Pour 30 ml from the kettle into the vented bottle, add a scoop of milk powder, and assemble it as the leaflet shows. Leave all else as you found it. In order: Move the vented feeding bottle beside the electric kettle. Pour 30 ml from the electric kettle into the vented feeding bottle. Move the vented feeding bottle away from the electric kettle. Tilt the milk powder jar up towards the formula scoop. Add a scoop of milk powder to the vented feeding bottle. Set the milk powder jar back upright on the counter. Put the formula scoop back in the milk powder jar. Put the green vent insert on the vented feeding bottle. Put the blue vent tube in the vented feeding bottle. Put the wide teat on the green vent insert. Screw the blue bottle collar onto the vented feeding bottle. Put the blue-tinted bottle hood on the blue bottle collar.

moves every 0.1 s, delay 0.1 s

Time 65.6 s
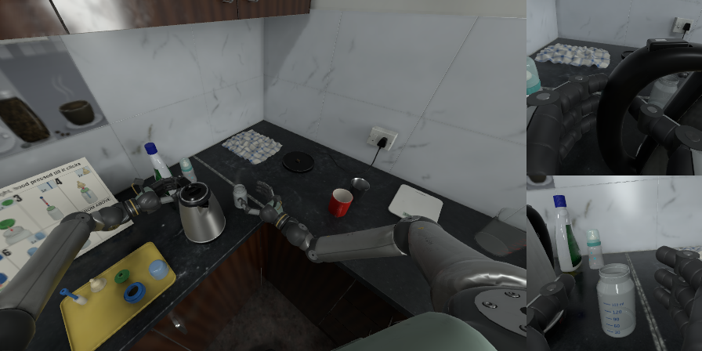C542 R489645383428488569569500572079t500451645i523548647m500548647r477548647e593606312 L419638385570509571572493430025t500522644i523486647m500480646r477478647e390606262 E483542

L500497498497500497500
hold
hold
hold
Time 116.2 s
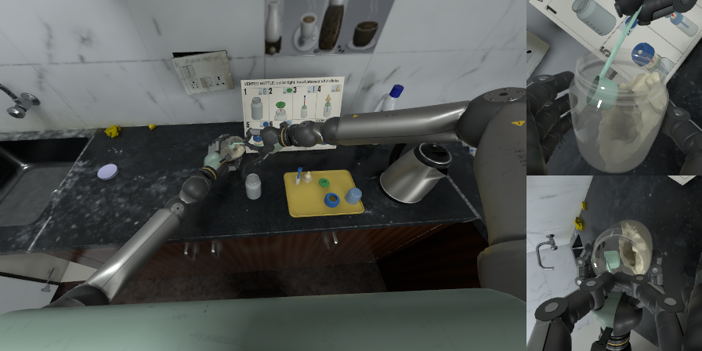C554 R488628381420549535545587481000t500492644i523587641m500506646r477578645e599554317 L469643385536518592561570463077t500551645i523456646m500456646r477456646e404628253 E498554

hold
hold
hold
hold
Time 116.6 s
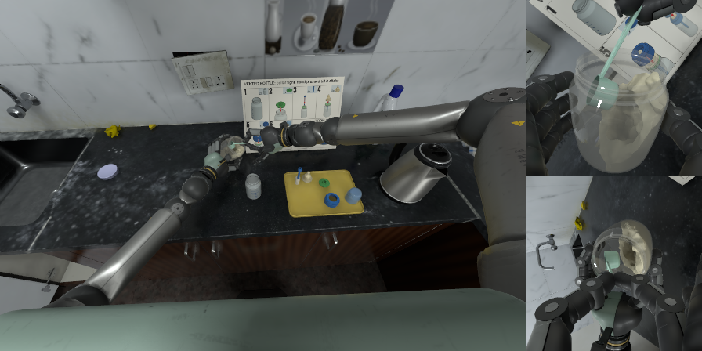C554 R488628381420549535545587481000t500492644i523587641m500506646r477578645e599554317 L469643385536518592561570463077t500551645i523456646m500456646r477456646e404628253 E498554

hold
hold
hold
hold
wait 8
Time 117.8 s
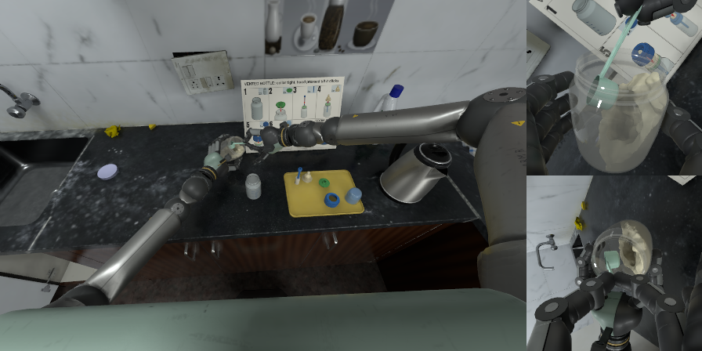C554 R488628381420549535545587481000t500492644i523587641m500506646r477578645e599554317 L469643385536518592561570463077t500551645i523456646m500456646r477456646e404628253 E498554

hold
hold
hold
hold
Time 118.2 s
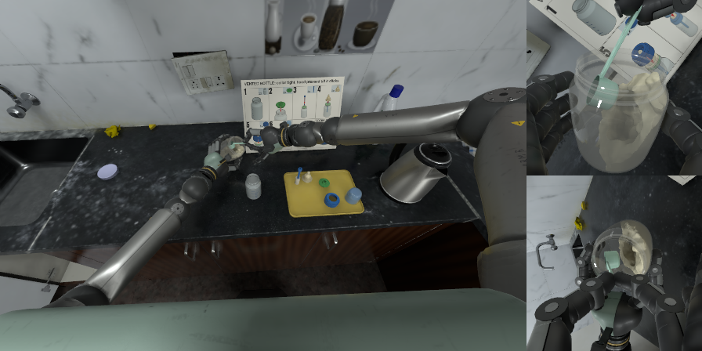C554 R488628381420549535545587481000t500492644i523587641m500506646r477578645e599554317 L469643385536518592561570463077t500551645i523456646m500456646r477456646e404628253 E498554

hold
hold
hold
hold
hold
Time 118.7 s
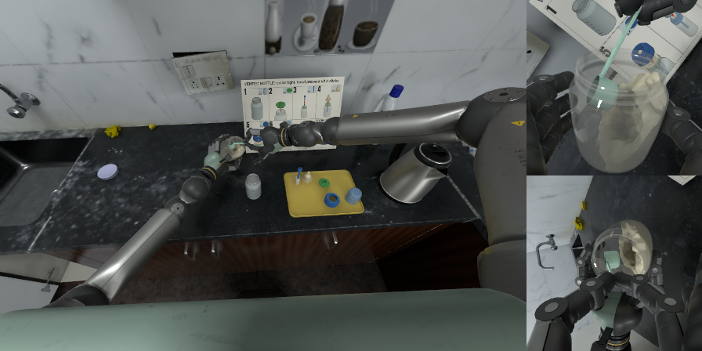C554 R488628381420549535545587481000t500492644i523587641m500506646r477578645e599554317 L469643385536518592561570463077t500551645i523456646m500456646r477456646e404628253 E498554

hold
hold
hold
hold
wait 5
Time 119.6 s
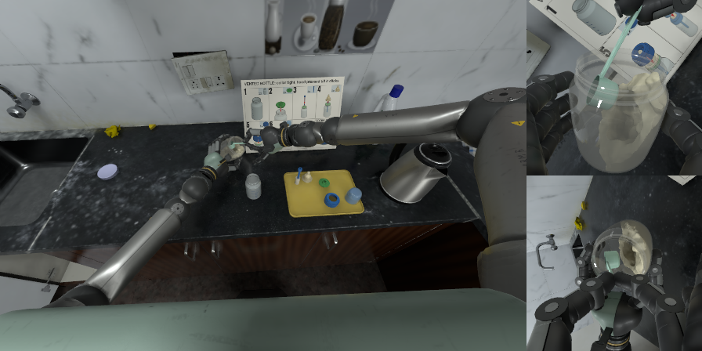C554 R488628381420549535545587481000t500492644i523587641m500506646r477578645e599554317 L469643385536518592561570463077t500551645i523456646m500456646r477456646e404628253 E498554

hold
hold
hold
hold
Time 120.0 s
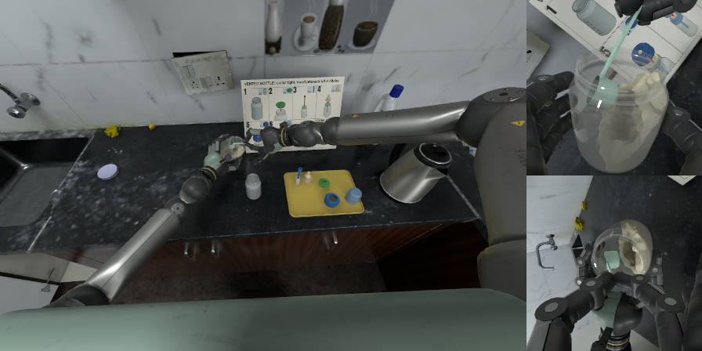C554 R488628381420549535545587481000t500492644i523587641m500506646r477578645e599554317 L469643385536518592561570463077t500551645i523456646m500456646r477456646e404628253 E498554

hold
hold
hold
hold
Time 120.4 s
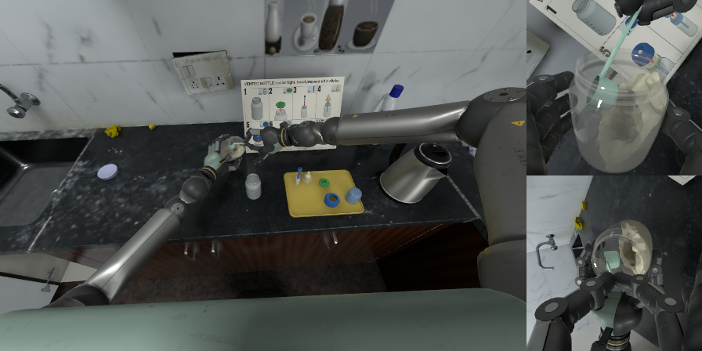C554 R488628381420549535545587481000t500492644i523587641m500506646r477578645e599554317 L469643385536518592561570463077t500551645i523456646m500456646r477456646e404628253 E498554

hold
hold
hold
hold
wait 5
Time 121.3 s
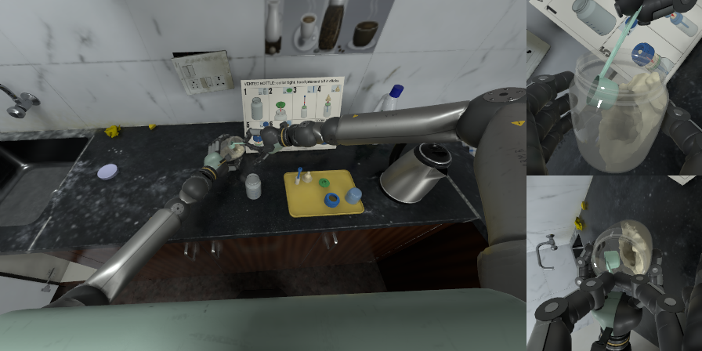C554 R488628381420549535545587481000t500492644i523587641m500506646r477578645e599554317 L469643385536518592561570463077t500551645i523456646m500456646r477456646e404628253 E498554

hold
hold
hold
hold
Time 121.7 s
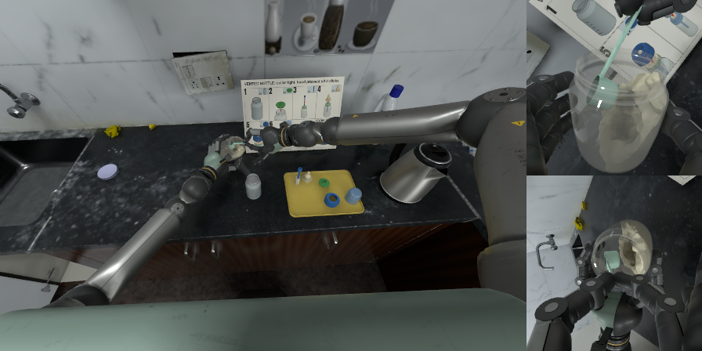C554 R488628381420549535545587481000t500492644i523587641m500506646r477578645e599554317 L469643385536518592561570463077t500551645i523456646m500456646r477456646e404628253 E498554

hold
hold
R502496498499501497500
R504493497498502493500
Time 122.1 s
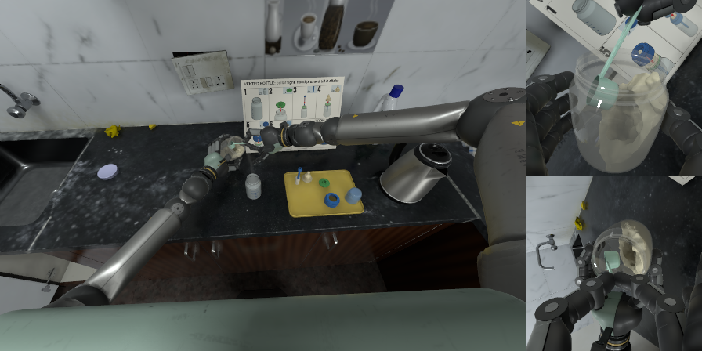C554 R488628381420549535545587481000t500492644i523587641m500506646r477578645e599554317 L469643385536518592561570463077t500551645i523456646m500456646r477456646e404628253 E498554

R506491496498503490500
R507490495498503487500 L500499498500500499500
R506491496498502488500 L501500498499500496500
R504493497498502491500e491481502 L502501498497500493500
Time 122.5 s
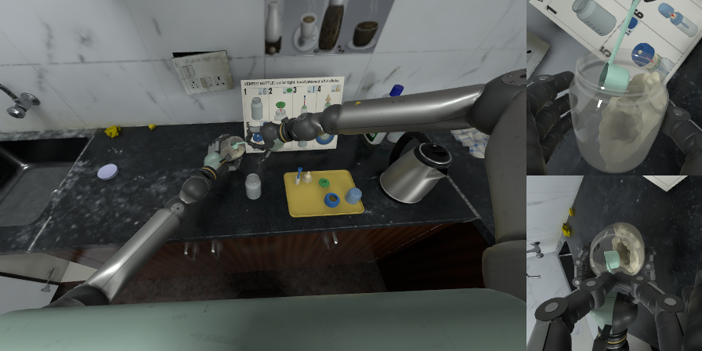C554 R490625380429560537556580476000t500492644i523587641m500506646r477578645e598545317 L469643385536517592561570463077t500551645i523456646m500456646r477456646e404628253 E498554

R502496498e492488502 L504502498495500489500
L505503498494500486500
L506504497493500484500
L506503496493500484500
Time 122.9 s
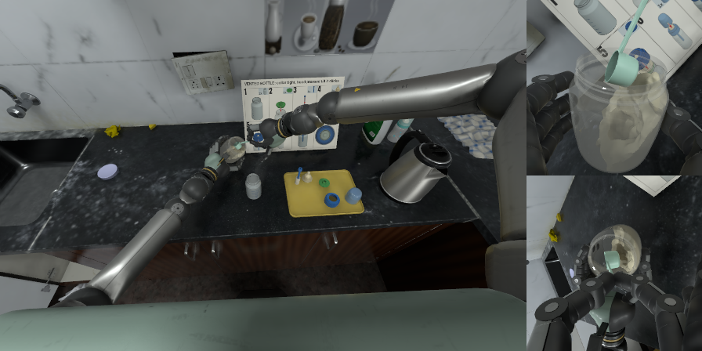C554 R491623379435566537561575474000t500492644i523587641m500506646r477578645e596539317 L471644385539518590573554458077t500551645i523456646m500456646r477456646e407630251 E498554

L505502496494500485500
L505501497494500485500e505502500
L505501497495500487500
L504501497496500491500
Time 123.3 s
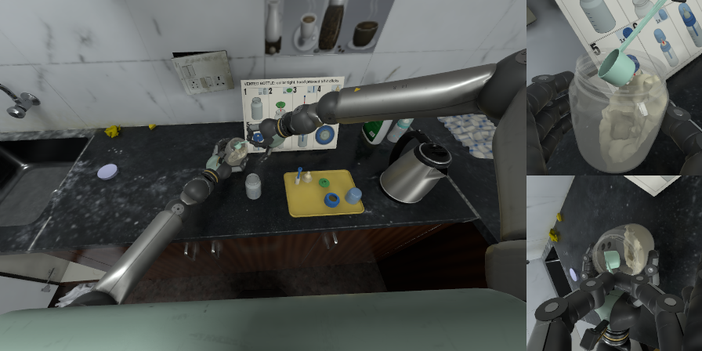C554 R491623379435566537561575474000t500492644i523587641m500506646r477578645e595539317 L473646384543516589583531454077t500551645i523456646m500456646r477456646e410631250 E498554

L502500498498500495500
hold
L500499499500500500500
L500499499500500501500
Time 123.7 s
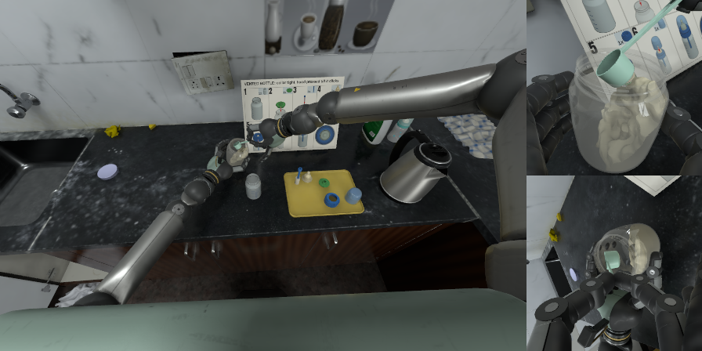C554 R491623379435566537561575474000t500492644i523587641m500506646r477578645e595539317 L474646383544516588585524453077t500551645i523456646m500456646r477456646e410631250 E498554

L499498500502500504500
L497497500503500508500
L495497500505500511500
L495496501506500514500
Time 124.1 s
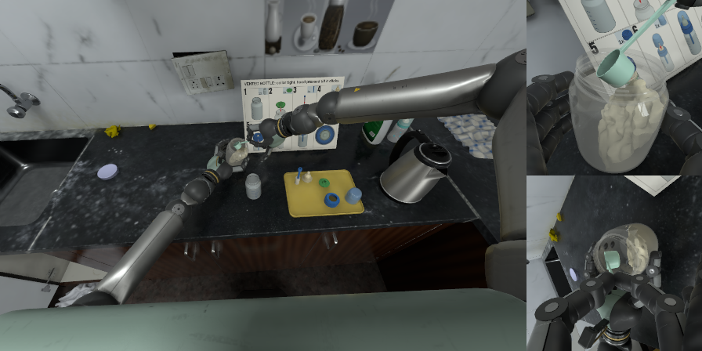C554 R491623379435566537561575474000t500492644i523587641m500506646r477578645e595539317 L473646383543517589583530454077t500551645i523456646m500456646r477456646e409631250 E498554

L495495502507500516500
L495495502507500516500
L495495501507500515500
L495494500506500515500
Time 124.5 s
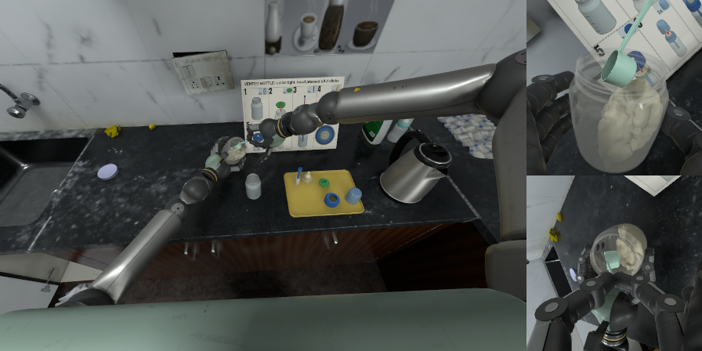C554 R491623379435566537561575474000t500492644i523587641m500506646r477578645e595539317 L471644384539518590574553458077t500551645i523456646m500456646r477456646e407629252 E498554

L496495500505500513500
L498496500504500509500
L498497500503500505500
hold
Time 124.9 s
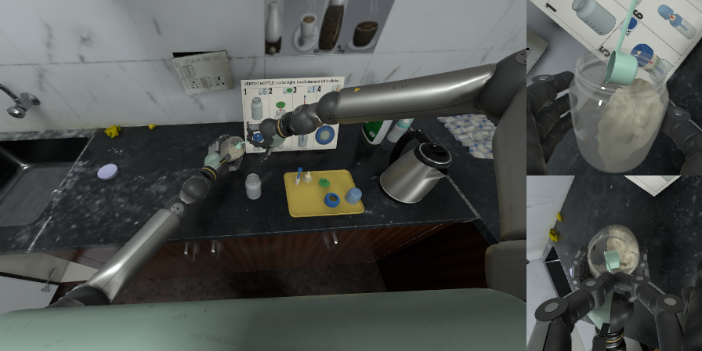C554 R491623379435566537561575474000t500492644i523587641m500506646r477578645e595539317 L469643385536518592562569462077t500551645i523456646m500456646r477456646e405628253 E498554

hold
hold
hold
L501499499
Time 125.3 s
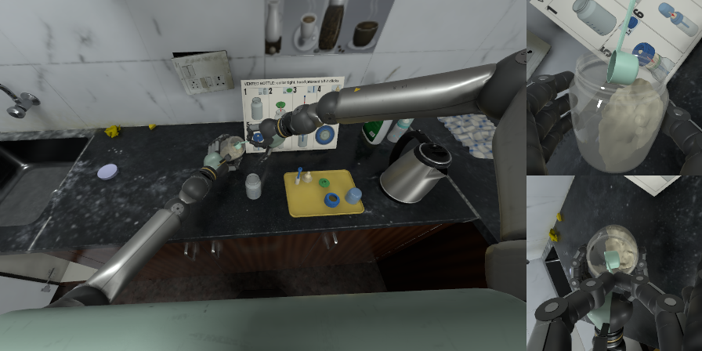C554 R491623379435566537561575474000t500492644i523587641m500506646r477578645e595539317 L469643385536517592561570463077t500551645i523456646m500456646r477456646e405628253 E498554

R500500499503499499500
R497503500510496497500
R494505500518492496500e499511502
R493507500523490496500e504522501
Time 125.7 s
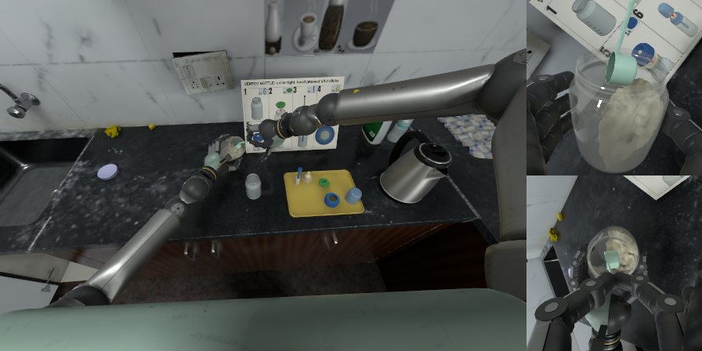C554 R490624380435564540564575484000t500492644i523587641m500506646r477578645e595541318 L469643385536517592561570463077t500551645i523456646m500456646r477456646e405628253 E498554

R494507501525489495500
R493507501526489495500e501523501
R493507501525489493500e498521502
R494506501523489488500e495513503
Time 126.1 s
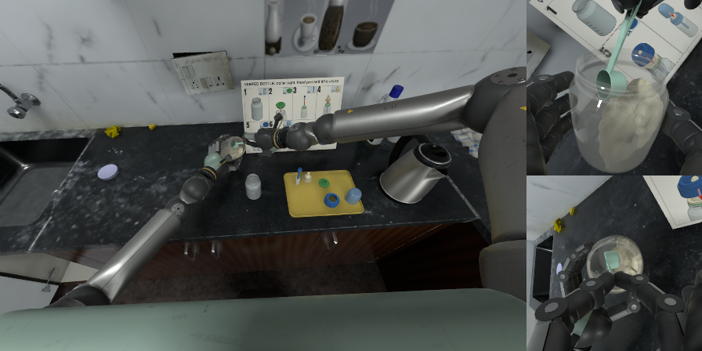C554 R487627381432554550569570519000t500492644i523587641m500506646r477578645e596548318 L469643385536517592561570463077t500551645i523456646m500456646r477456646e405628253 E498554

R494502502522489484500e493506504
R495503501520489483500e489502505
R496503501520489483500e485494506
R495503501520489483500e481491507
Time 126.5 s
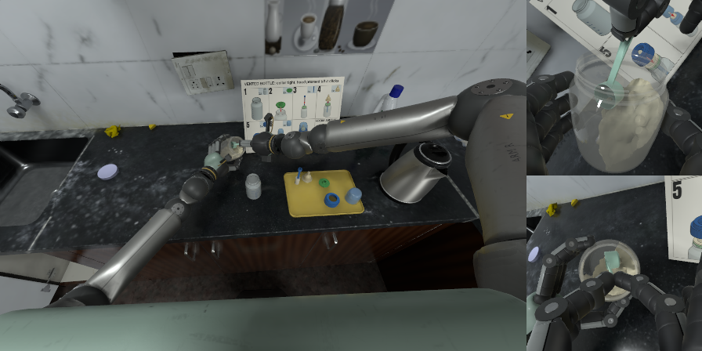C554 R485629382435551556576542550000t500492644i523587641m500506646r477578645e593551319 L469643385536517592561570463077t500551645i523456646m500456646r477456646e405628253 E498554

R495503502518489482500e482490506
R495502502513489481500
R495502501505489480500
R496501501495489479500
